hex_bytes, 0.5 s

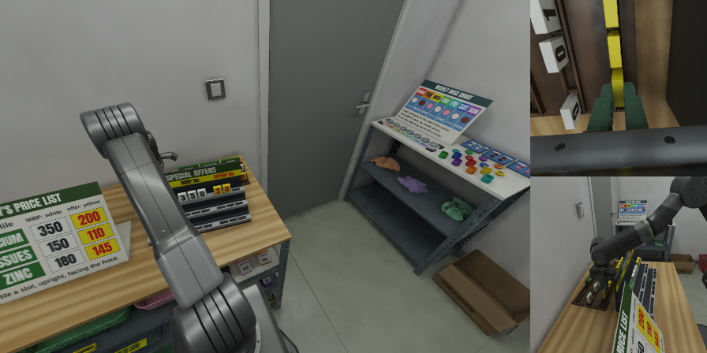R -453 654 681, 0 100 0, 30 0 -96, 11. Base. Camera 734, 0 66 75, 100 0 0

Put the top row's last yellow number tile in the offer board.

9878A5205800800800FFF800800800
